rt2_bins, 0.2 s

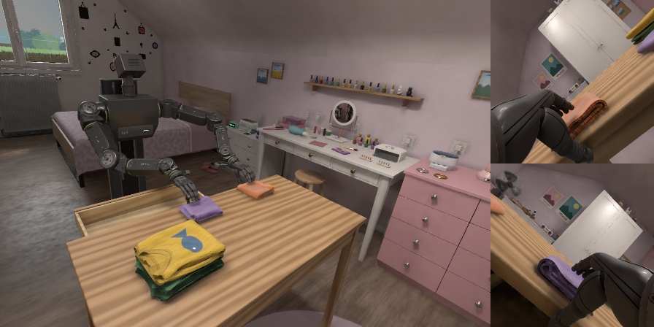R 748 -6 821, 60 0 -80, 80 0 60, 81, tips 13 -8 104, 18 85 105, 4 87 105, -11 88 102, -24 87 87. L 741 294 820, 60 0 -80, -80 0 -60, 69, tips 13 2 105, 17 -80 107, 3 -81 106, -10 -82 102, -23 -81 90. Base. Camera 1575 -502 1387, -67 64 -37, 66 75 8

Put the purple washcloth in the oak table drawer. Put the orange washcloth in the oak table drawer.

0 128 128 128 128 128 128 0 128 128 128 128 128 128 128 128 128 128 128 128 128 128 128 128 128 128 128 128 128 88 128 117 128 128 134 129 128 131 128 128 128 128 128 128 128 128 128 128
